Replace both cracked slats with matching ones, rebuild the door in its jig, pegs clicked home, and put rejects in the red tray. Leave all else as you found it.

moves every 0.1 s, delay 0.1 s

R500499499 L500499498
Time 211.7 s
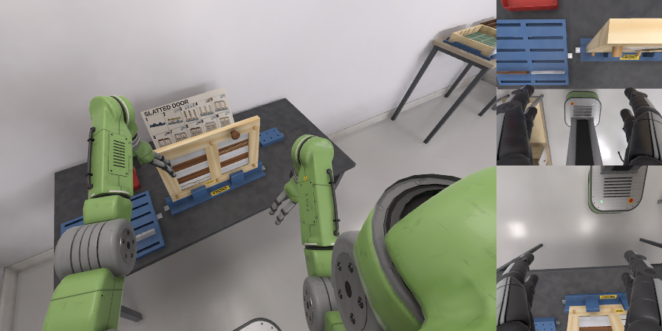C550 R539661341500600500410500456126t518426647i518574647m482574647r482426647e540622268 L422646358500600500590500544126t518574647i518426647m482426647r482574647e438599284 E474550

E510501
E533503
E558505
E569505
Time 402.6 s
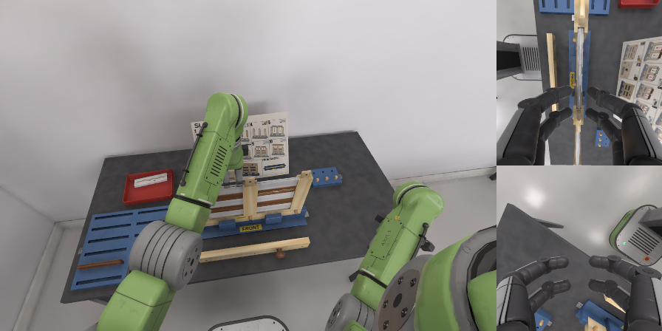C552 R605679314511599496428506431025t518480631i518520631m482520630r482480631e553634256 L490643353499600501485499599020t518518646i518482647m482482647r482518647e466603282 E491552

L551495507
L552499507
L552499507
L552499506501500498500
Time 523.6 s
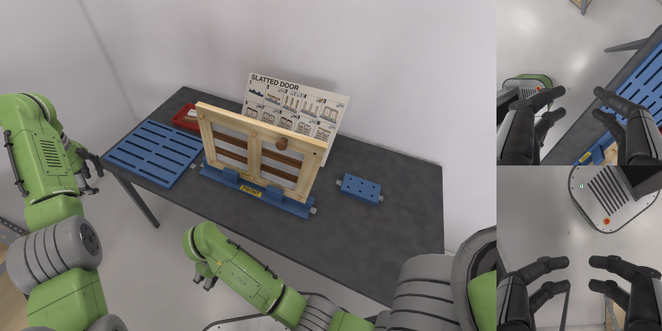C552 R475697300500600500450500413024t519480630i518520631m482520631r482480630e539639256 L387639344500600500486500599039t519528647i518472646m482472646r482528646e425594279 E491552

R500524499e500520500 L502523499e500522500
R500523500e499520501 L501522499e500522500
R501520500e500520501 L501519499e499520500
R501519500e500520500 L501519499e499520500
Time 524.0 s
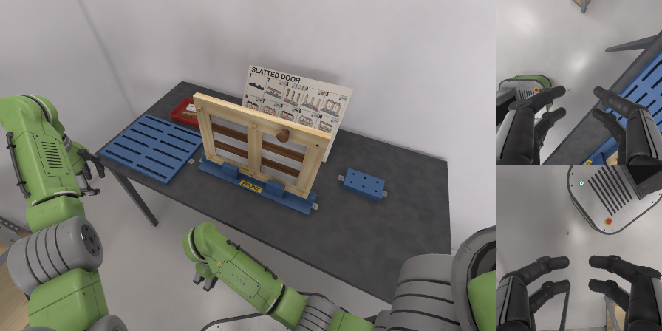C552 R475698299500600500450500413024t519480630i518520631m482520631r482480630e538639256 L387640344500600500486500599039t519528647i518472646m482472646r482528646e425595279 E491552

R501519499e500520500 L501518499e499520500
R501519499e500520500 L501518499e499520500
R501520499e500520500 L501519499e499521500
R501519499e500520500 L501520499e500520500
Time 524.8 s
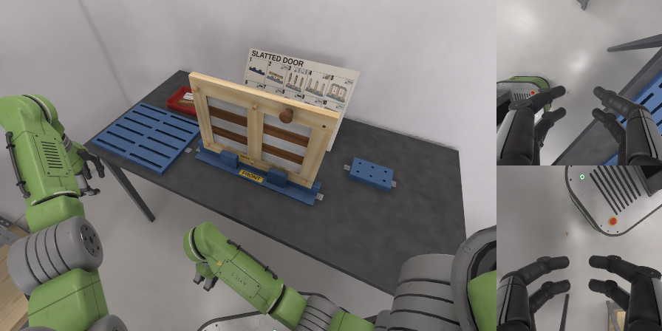C552 R475698300500600500450500413024t519480630i518520631m482520631r482480630e539639256 L387640344500600500486500599039t519528647i518472646m482472646r482528646e425594279 E491552

R500520499e499520501 L501520499e500521500
R501519500e500520501 L501519500e499520501
R501519500e500520500 L501518500e499520501
R501519500e500520500 L501518499e500520500
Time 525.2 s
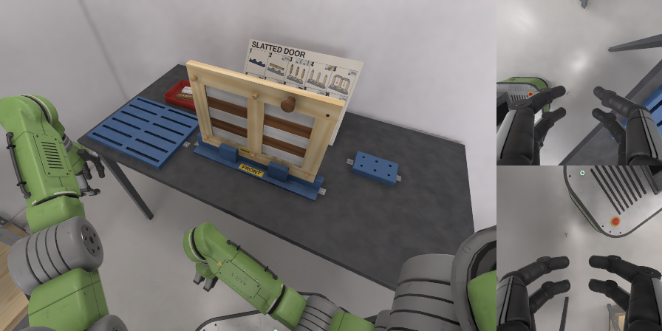C552 R475699299500600500450500413024t519480630i518520631m482520631r482480630e539639256 L387640345500600500486500599039t519528647i518472646m482472646r482528646e425595279 E491552

R501519499e500520500 L501518499e500520500
R501519499e500520500 L501519499e500519500
R500519499e499520501 L501518499e500519500
R500518500e499519501 L501518499e500520500
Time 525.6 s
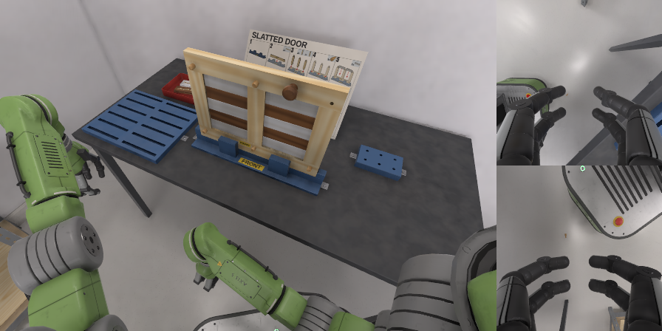C552 R475698299500600500450500413024t519480630i518520631m482520631r482480630e539639256 L387640344500600500486500599039t519528647i518472646m482472646r482528646e425595279 E491552

R501518500e499519501 L501518499e499519500
R501519500e500519500 L501519499e500520500
R501519499e500519500 L501519500e499520500
R501518499e500519500 L501518500e499519501
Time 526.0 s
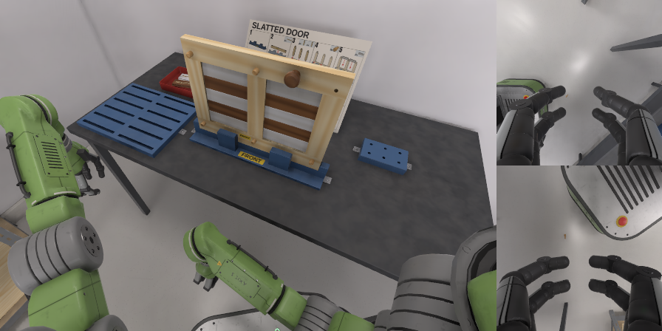C552 R475698300500600500450500413024t519480630i518520631m482520631r482480630e538639256 L387640344500600500486500599039t519528647i518472646m482472646r482528646e425595279 E491552

R500518500e499519501 L501517499e500518500
R500519500e499519501 L501517499e500519500
R501518499e500519500 L501517499e499519500
R501518499e500519500 L501518500e499519500
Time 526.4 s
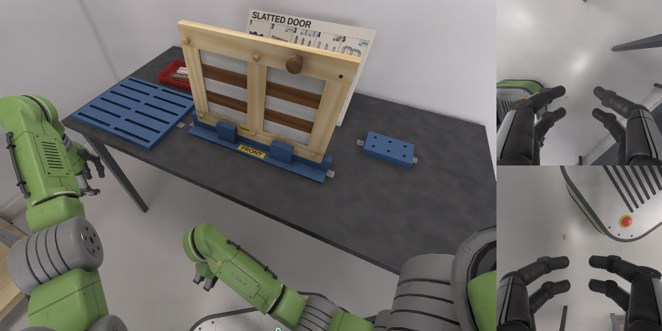C552 R475698300500600500450500413024t519480630i518520631m482520631r482480630e538639257 L387640344500600500486500599039t519528647i518472646m482472646r482528646e425595279 E491552

R500518500e500519500 L501518499e500519500
R500519500e499519501 L501518499e500519500
R501519500e500519500 L501518499e499519500
R501518499e500519500 L501517500e499519501
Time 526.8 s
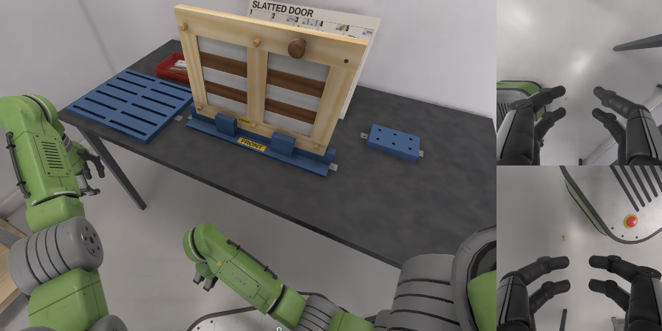C552 R475698300500600500450500413024t519480630i518520631m482520631r482480630e538639257 L387640344500600500486500599039t519528647i518472646m482472646r482528646e425595279 E491552

R501515499e500518500 L501515500e499517501
R500511500e499517501 L501511499e499514501
R500507500e499511501 L501507499e499509500
Re499505501 Le499504500
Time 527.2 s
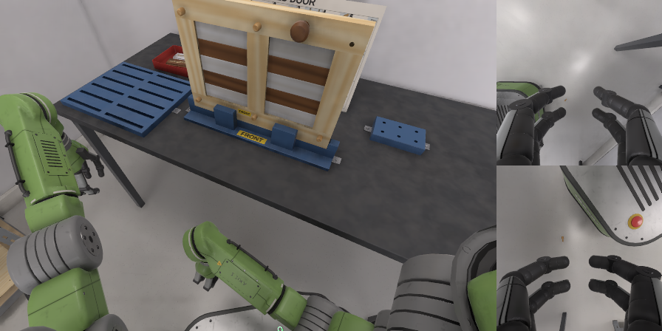C552 R475697300500600500450500413024t519480630i518520631m482520631r482480630e538640256 L387639344500600500486500599039t519528647i518472646m482472646r482528646e425594280 E491552

hold
hold
R501501499
R501503499e500502500 L500502500e499503500
R501508500e500507500 L500507499e499508500
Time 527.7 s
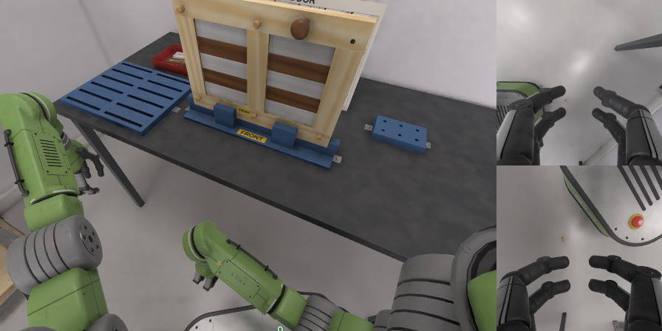C552 R475697299500600500450500413024t519480630i518520631m482520631r482480630e538640257 L387639344500600500486500599039t519528647i518472646m482472646r482528646e425595280 E491552

R500514500e500513501 L501513499e500514500
R500519500e500517500 L501519499e500519500
R500521499e500518500 L501522500e500521500
R501520499e500518500 L501520500e500520500
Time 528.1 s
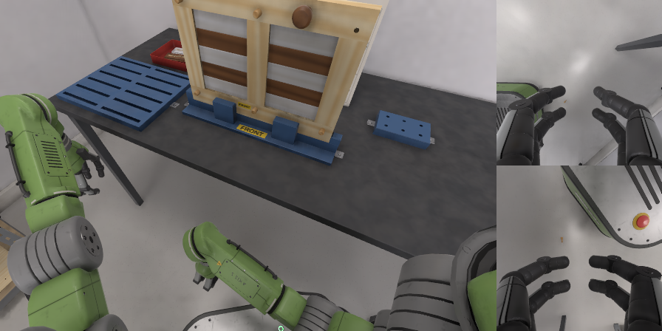C552 R475698300500600500450500413024t519480630i518520631m482520631r482480630e538639257 L387640344500600500486500599039t519528647i518472646m482472646r482528646e425594280 E491552

R501517500e500518500 L501516499e500518500
R501518500e500518500 L501516499e500518500
R500518500e500518500 L501517499e500518500
R500518500e500518500 L501518500e499518500
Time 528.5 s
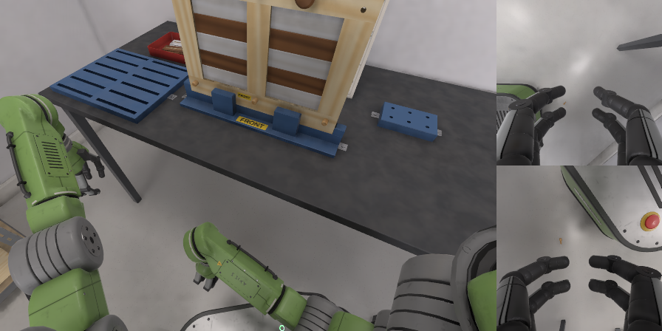C552 R475699299500600500450500413024t519480630i518520631m482520631r482480630e538639257 L387640344500600500486500599039t519528647i518472646m482472646r482528646e425595280 E491552

R500517500e500518500 L500517500e499518500
R501517499e500518500 L500517499e499518500
R501517499e500518500 L500517499e500518500
R501517500e500518500 L501517499e500518500
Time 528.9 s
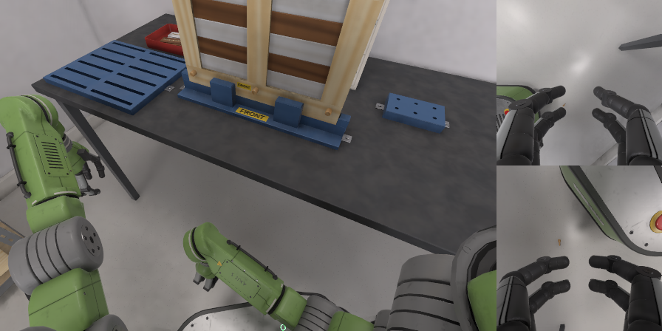C552 R475699299500600500450500413024t519480630i518520631m482520631r482480630e538639257 L387640344500600500486500599039t519528647i518472646m482472646r482528646e425595280 E491552

R500517500e500518501 L501516500e500518500
R500517500e499518501 L501516500e500518500
R500517500e500518500 L501517499e500518500
R501518500e500518500 L501517499e500518500
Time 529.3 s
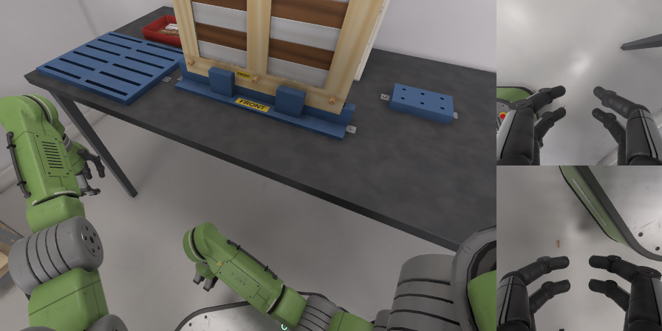C552 R475698300500600500450500413024t519480630i518520631m482520631r482480630e538639257 L387640345500600500486500599039t519528647i518472646m482472646r482528646e425595280 E491552

R501518499e500518500 L500517499e499518500
R501517499e500518500 L500516500e499518500
R500517500e500518500 L501517500e500518500
R500515500e499517501 L501515500e500517500
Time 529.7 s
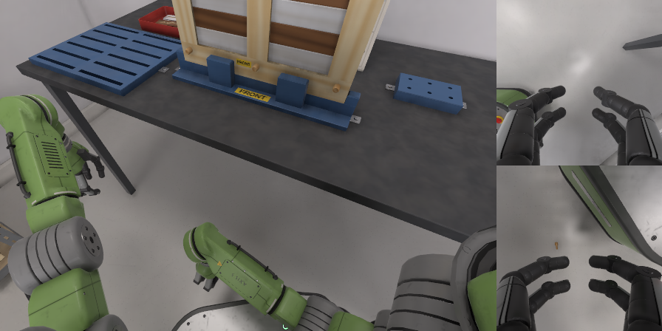C552 R475698299500600500450500413024t519480630i518520631m482520631r482480630e539640257 L387640345500600500486500599039t519528647i518472646m482472646r482528646e425595280 E491552

R500510500e499516501 L501509499e499513501
L500503499e499507501
Le499502501
hold
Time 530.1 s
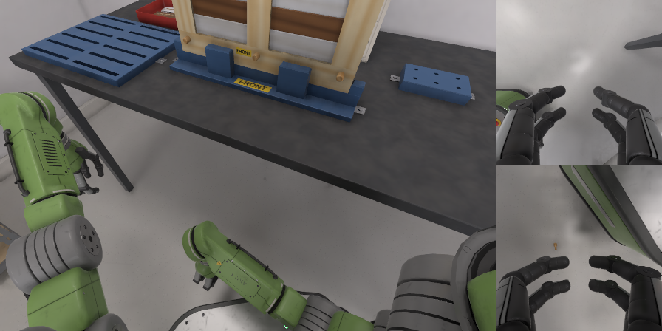C552 R475697300500600500450500413024t519480630i518520631m482520631r482480630e538640257 L387638344500600500486500599039t519528647i518472646m482472646r482528646e425595280 E491552

hold
hold
R503504505
R506508511
R510513519
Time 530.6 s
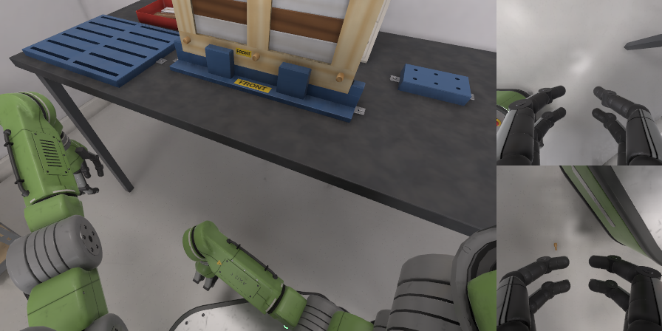C552 R475697300500600500450500413024t519480630i518520631m482520631r482480630e538640257 L387639344500600500486500599039t519528647i518472646m482472646r482528646e425595280 E491552

R512516525
R514519530500501501500
R516521532
R516520530
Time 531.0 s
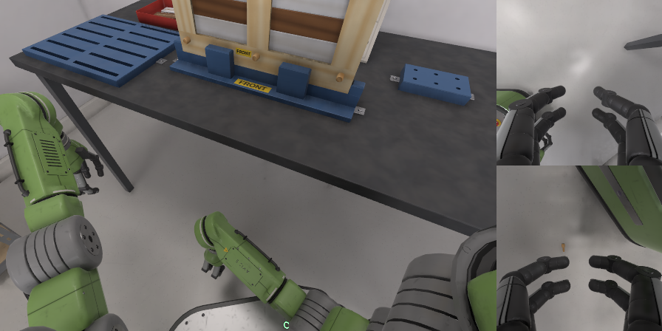C552 R480704310500600499450499414024t519480630i518520631m482520631r482480630e537641260 L387639344500600500486500599039t519528647i518472646m482472646r482528646e425595280 E491552

R513517526
R510512519
R507508513
R504504506
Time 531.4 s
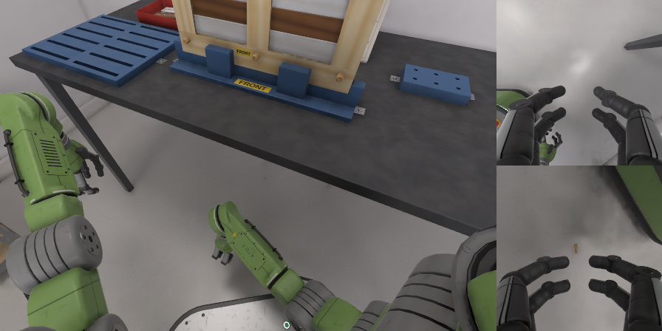C552 R485712321500600499449499414024t519480630i518520631m482520631r482480630e536641264 L387639344500600500486500599039t519528647i518472646m482472646r482528646e425595280 E491552

R501501502
hold
hold
hold
hold
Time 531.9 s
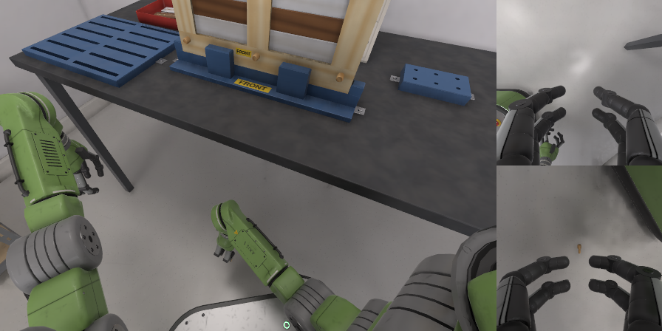C552 R486713323500600500449500414024t519480630i518520631m482520631r482480630e536641265 L387639344500600500486500599039t519528647i518472646m482472646r482528646e425595280 E491552

hold
R499499500
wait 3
R501502500e500502500 L501501500e500501500
R501507500e500507500 L501506500e500506500
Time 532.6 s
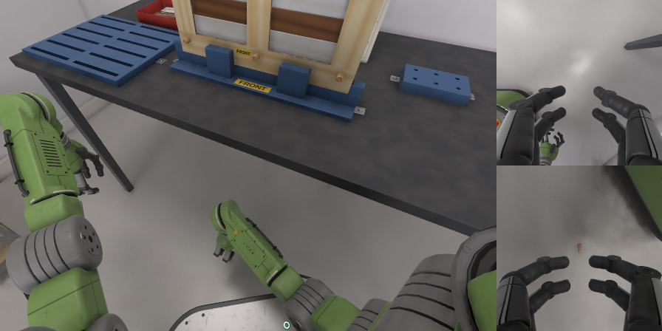C552 R486713323500600500449500414024t519480630i518520631m482520631r482480630e536641265 L387639344500600500486500599039t519528647i518472646m482472646r482528646e425595280 E491552

R500514500e500513500 L501513499e500514500
R500521499e499517501 L501520499e500520500
R500522499e499518501 L500522500e500521500
R500518500e500518500 L500519500e500519500
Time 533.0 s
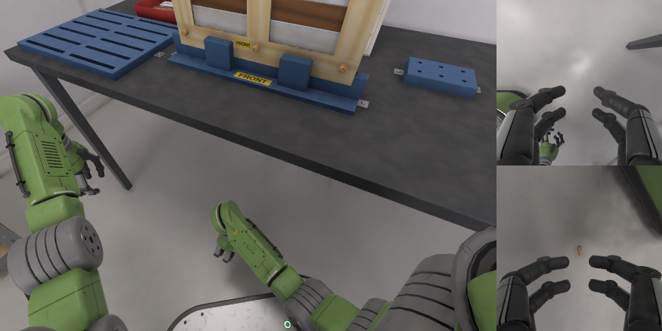C552 R486714323500600499449500414024t519480630i518520631m482520631r482480630e535640265 L387640344500600500486500599039t519528647i518472646m482472646r482528646e425595280 E491552

R500517500e500518500 L501517499e500518500
R500517500e500518500 L501516499e500518500
R500518500e500518500 L501517500e500519500
R500516500e500518500 L500516500e499518500
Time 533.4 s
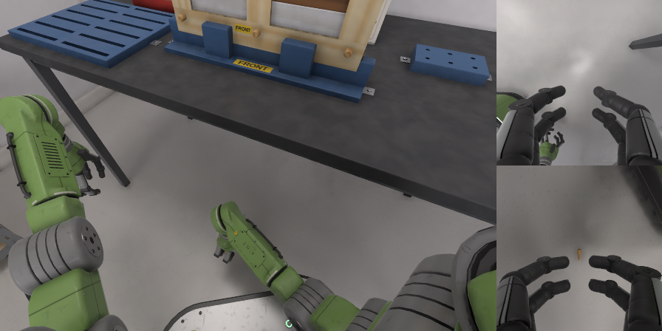C552 R486714323500600500449500414024t519480630i518520631m482520631r482480630e535640265 L387640344500600500486500599039t519528647i518472646m482472646r482528646e425595280 E491552

R501517500e500518500 L500516499e499518500
R500518500e500518500 L500517499e500518500
R500518500e500518500 L501517500e500518500
R500517500e500518500 L501517500e500518500
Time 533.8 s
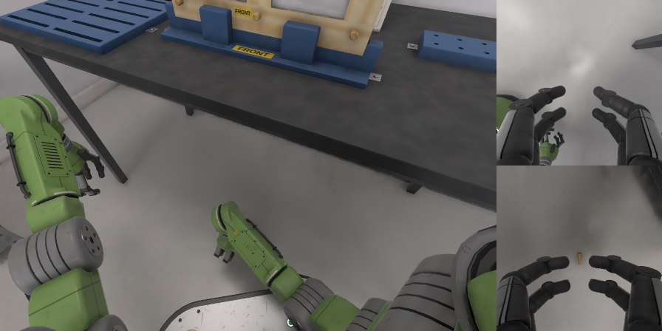C552 R486714323500600500449500414024t519480630i518520631m482520631r482480630e535640265 L387640344500600500486500599039t519528647i518472646m482472646r482528646e425595280 E491552

R500514500e500518500 L501514500e499516500
R500507499e500514500 L500507499e499511500
Le499505501
hold
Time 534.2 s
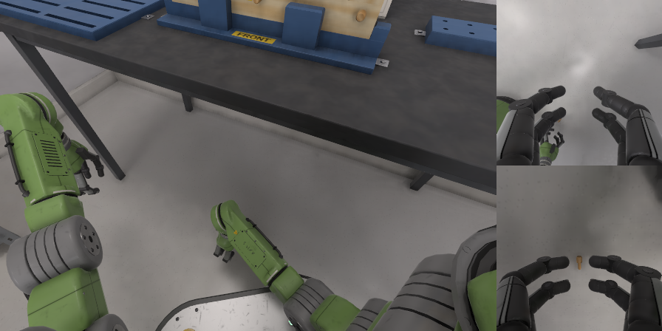C552 R486713323500600500449500414024t519480630i518520631m482520631r482480630e536641265 L387639344500600500486500599039t519528647i518472646m482472646r482528646e425595280 E491552

hold
L501500500
hold
R500507500
R501516500
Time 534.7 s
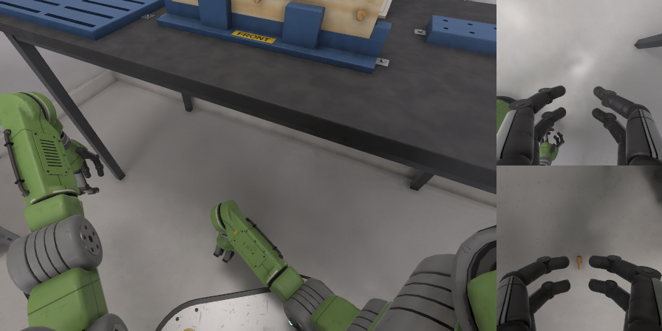C552 R486713323500600500449500414024t519480630i518520631m482520631r482480630e536641265 L387638344500600500486500599039t519528647i518472646m482472646r482528646e425595280 E491552

R501524500
R500529500
R500527500
R501522500
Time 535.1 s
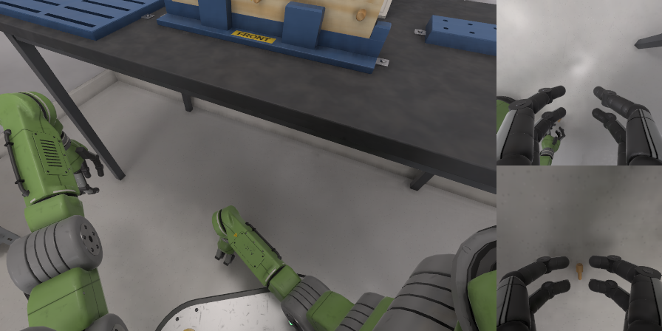C552 R486724323500600499449499414024t519480630i518520631m482520631r482480630e534642266 L387638344500600500486500599039t519528647i518472646m482472646r482528646e425595280 E491552

R501513500
hold
hold
R500503500
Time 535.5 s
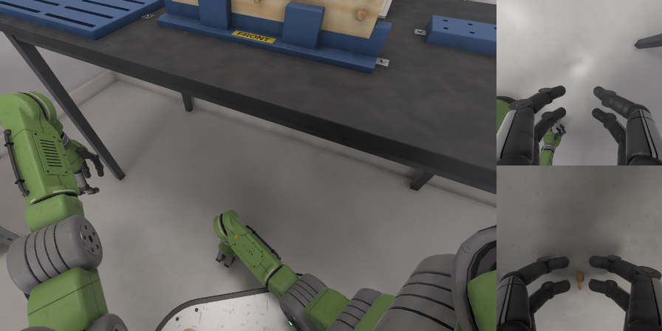C552 R486728323500600500449500414024t519480630i518520631m482520631r482480630e534642268 L387639344500600500486500599039t519528647i518472646m482472646r482528646e425595280 E491552

R499507500
R499509499
R499508500
R500508500
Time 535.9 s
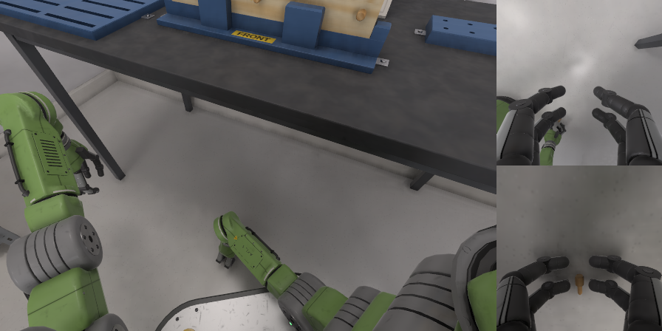C552 R486731323500600500449500414024t519480630i518520631m482520631r482480630e533642268 L387639344500600500486500599039t519528647i518472646m482472646r482528646e425595280 E491552

R500507500501500500500
R500504500
hold
hold
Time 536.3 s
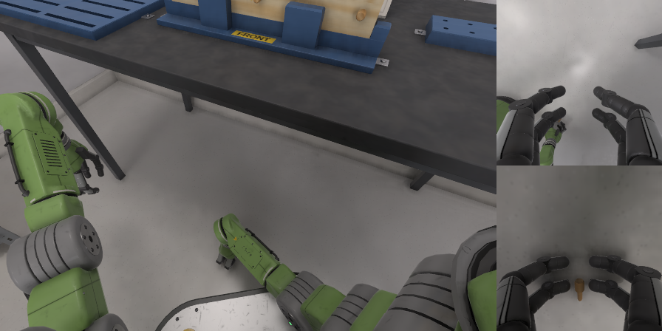C552 R486734323500600500449500414024t519480630i518520630m482520631r482480630e532642269 L387639344500600500486500599039t519528647i518472646m482472646r482528646e425595280 E491552

Rt500504500i500495500m500495500r500505500
hold
Ri500495500m500495500
Rt500503500i500495500m500495500r500505500
Ri500495500m500495500r500505500
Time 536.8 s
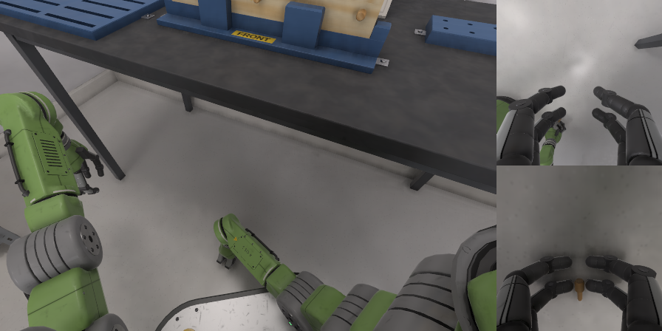C552 R486734323500600500449500414015t519484630i518516630m482515631r482484630e532642269 L387639344500600500486500599039t519528647i518472646m482472646r482528646e425595280 E491552

Rt500503500i500495500m500495500
Rt500503500i500495500m500500499r500499500
Rt500504500i500495500m500500499
Rt500504500i500495500
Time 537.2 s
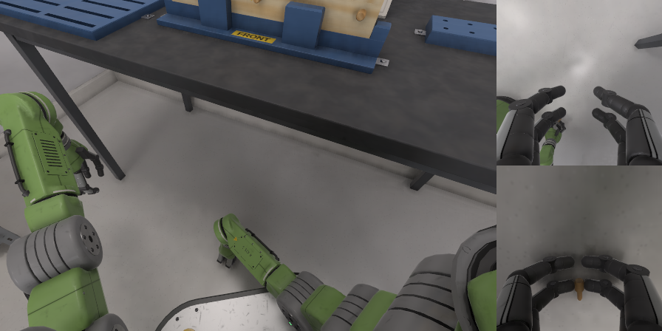C552 R486734323500600500449500414006t519488630i518510631m482513631r482486631e532642269 L387639344500600500486500599039t519528647i518472646m482472646r482528646e425595280 E491552

Rt500504500i500495500
Rt500504500
Rt500504500
Rt500504500
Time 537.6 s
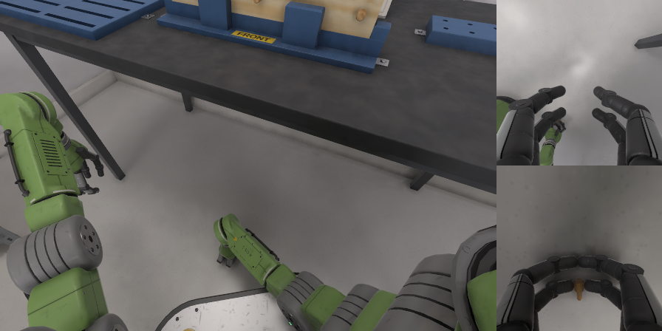C552 R486734323500600500449500414000t519492631i518506631m482514630r482485631e532642269 L387639344500600500486500599039t519528647i518472646m482472646r482528646e425595280 E491552

Rt500500499i500497498m500498499r500502499
Rt500503497i500493496m500493497r500507497
Rt500505495i500488492m500489494r500512494
Rt500507495i500488492m500489494r500512493
Rr500511494
